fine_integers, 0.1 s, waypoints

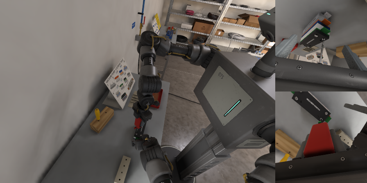R 456 -39 244, 1 0 -100, -56 83 -1, 42. L 436 29 146, 8 -58 -81, 99 13 0, 110. Base. Camera 558 360 862, -11 -72 -68, -99 5 11
45638,-3857,24373,-9250,29983,-86,4182,43566,2927,14644,17268,19590,-5598,10991,0,0,0

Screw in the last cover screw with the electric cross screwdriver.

45631,-3818,24873,-8772,30183,-61,3189,43712,2924,14600,17193,19561,-5681,10991,-53,0,3
